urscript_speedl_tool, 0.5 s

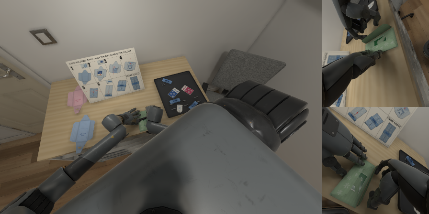R -71 724 289, -2 98 -18, -22 17 96, 33, tips 17 12 111, 27 81 112, 6 44 75, -13 40 66. L -231 741 257, -37 93 4, -65 -22 -72, 47, tips 71 -87 87, 34 -145 94, 6 -157 97, -22 -148 92. Base. Camera 1615, 0 89 45, 100 0 0

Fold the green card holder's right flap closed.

speedl(in_tool([0.034, -0.055, 0.045, 0.00, 0.00, 0.00]), a=5) # right
rq_move(166) # right
set_thumb([0.000, 0.000, 0.000]) # right
set_index([0.000, -0.003, -0.002]) # right
set_middle([0.000, 0.000, 0.000]) # right
set_ring([0.000, 0.000, 0.000]) # right
speedl(in_tool([0.000, 0.000, 0.000, 0.00, 0.00, 0.00]), a=5) # left
rq_move(129) # left
set_thumb([0.000, 0.000, 0.000]) # left
set_index([0.000, -0.005, -0.010]) # left
set_middle([0.000, 0.000, 0.000]) # left
set_ring([0.000, 0.000, 0.000]) # left
set_base([0.000, 0.000, 0.000])
